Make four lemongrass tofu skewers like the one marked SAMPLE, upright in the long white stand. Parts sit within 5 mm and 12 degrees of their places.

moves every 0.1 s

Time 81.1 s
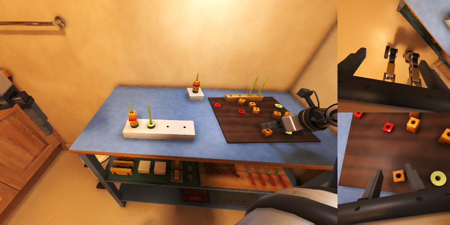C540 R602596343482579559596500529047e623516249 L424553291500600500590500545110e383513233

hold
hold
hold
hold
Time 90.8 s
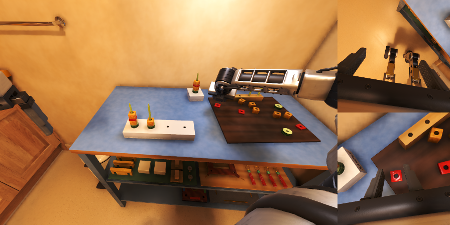C540 R566596391526579556591500458040e601535310 L424553291500600500590500545110e383513233

hold
hold
R500508500500503500495
R500517500500506500500
R501520500
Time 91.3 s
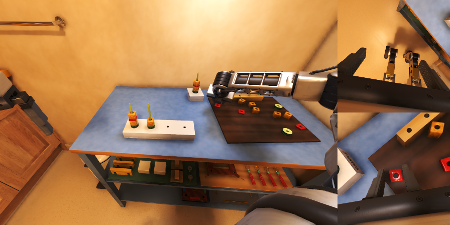C540 R566601391529579554588500453035e600536312 L424553291500600500590500545110e383513233

R501517500
R501510499
hold
hold
R500500500
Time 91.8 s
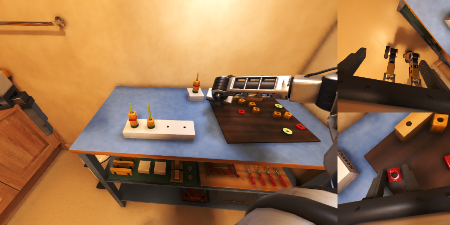C540 R567605391529579554588500453035e599537312 L424553291500600500590500545110e383513233

R500500500500500500497
hold
R500500500500500500497
hold
